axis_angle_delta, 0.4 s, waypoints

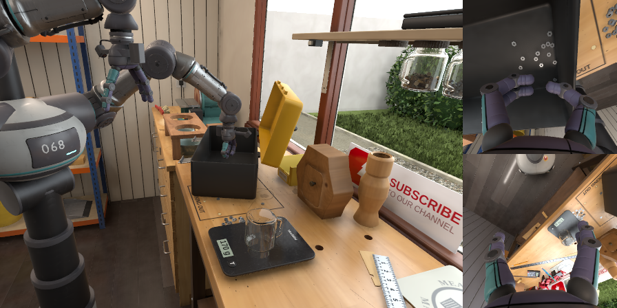R 324 23 357, 0 0 -100, 0 100 0, 83, tips 0 -50 96, 8 49 97, -8 49 97. L 343 384 126, 0 1 -100, 13 -99 -1, 13, tips 0 12 84, 8 -11 84, -8 -11 84. Camera 722 -346 462, -42 83 -37, 89 46 3

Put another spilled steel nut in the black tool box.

right position: 0.0 0.0 0.0
left position: 4.8 -6.8 1.5; rotation: 0.55 0.01 -0.83 5.0; thumb: 0.0 0.0 0.0; index: 0.0 -0.1 0.0; middle: 0.0 0.0 0.0
